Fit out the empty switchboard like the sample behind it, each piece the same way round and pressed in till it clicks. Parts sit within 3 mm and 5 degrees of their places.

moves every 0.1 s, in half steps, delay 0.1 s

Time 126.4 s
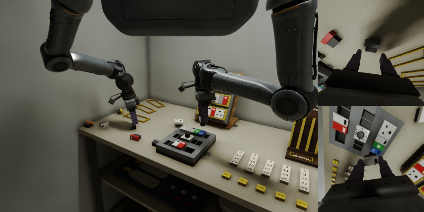C520 R549596460504600494511506599044e593549390 L469616504518598504478500598055e406525451

R524538501510574504500
R518542501508552502500
R508536502506528500500
R504526500
R502514500500502500500
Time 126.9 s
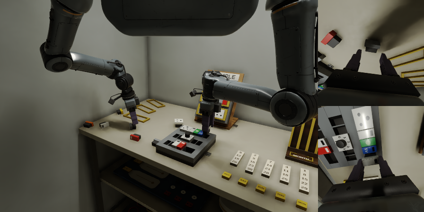C520 R553606460500600500559500581044e589549381 L469616504518598504478500598055e406525451

hold
hold
hold
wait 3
R500506500 L502508500
R498512500 L504518500500498500500
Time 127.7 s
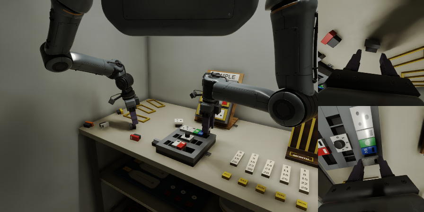C520 R554608460500600500559500580044e587549380 L469616504518598504478500598055e406525451

R498516498 L506528498
R500518498 L506532498502500500460
R500522500 L504528500502500500460
R500526500 L502518502500500500460
R500528500
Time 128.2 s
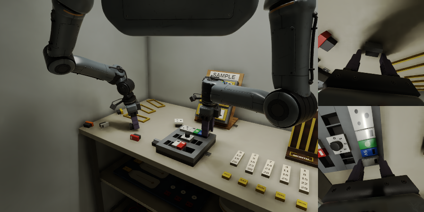C520 R553612460500600500559500580044e583549379 L470623503518598504477500597055e409528450

R500530500
R500530498 L498500500500500500460
R500526498 L498500500500500500490
L498500500500500500490
L498500500500500500490
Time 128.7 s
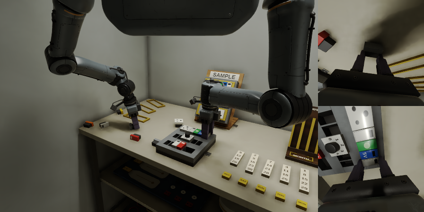C520 R553615460500600500559500580044e579549378 L471624504518598504477500597035e410528451

R500518498
R500510498
R500504498
R500498498
R500496498
hold
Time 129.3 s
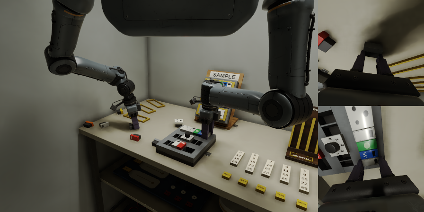C520 R553615460500600500559500580044e580549378 L470624504518598504477500597035e410528451

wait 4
L502502498
hold
hold
R500496498500498500511 L500488498
L500472498500498500500
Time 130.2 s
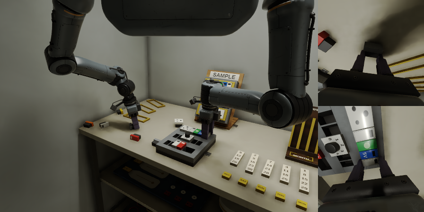C520 R553615460500600500559500580044e580549378 L471624504518598504477500597035e410528451

L502456498498492502500
L508446496496482506500
L518452489490460514500
L527466481483440521500e551506540
L535478479475428521500e566500556
